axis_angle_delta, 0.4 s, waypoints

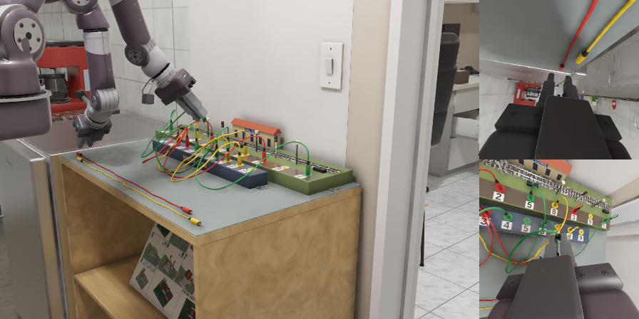R 545 -62 167, 61 -22 -76, 27 -85 45, 10. L 359 299 51, -3 74 -67, -100 -3 1, 21. Base. Camera -167 -1174 408, 58 77 -27, 80 -61 -1

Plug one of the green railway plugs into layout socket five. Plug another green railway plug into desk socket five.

right position: 3.9 5.2 -3.7; rotation: 0.87 -0.23 -0.44 28.1; gripper: 0.0
left position: 0.0 0.0 0.0; rotation: 0.17 0.93 0.34 0.1
base: 0.0 0.0 0.0
